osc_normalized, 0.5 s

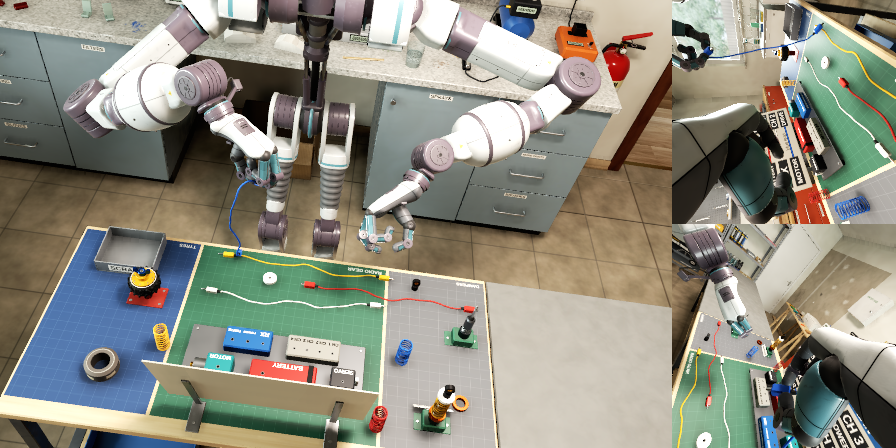R 544 -58 341, 24 13 -96, 48 84 24, 2, tips 24 41 133, 27 71 136, 9 56 79. L 574 252 212, 80 18 -57, -23 97 -1, 12, tips 24 -36 134, 26 -81 136, 9 -54 93. Base. Camera 1475 116 1293, -67 0 -74, -10 99 10

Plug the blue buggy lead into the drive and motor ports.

[0.034, -0.201, 0.478, -0.205, -0.277, 0.441, 1.00, 0.000, 0.000, 0.000, 0.000, 0.000, 0.000, 0.000, 0.000, 0.000, 0.004, -0.010, 0.000, 0.000, 0.000, 0.000, 0.80, 0.000, 0.000, 0.000, 0.000, 0.000, 0.000, 0.000, 0.000, 0.000, 0.000, 0.000, 0.000]
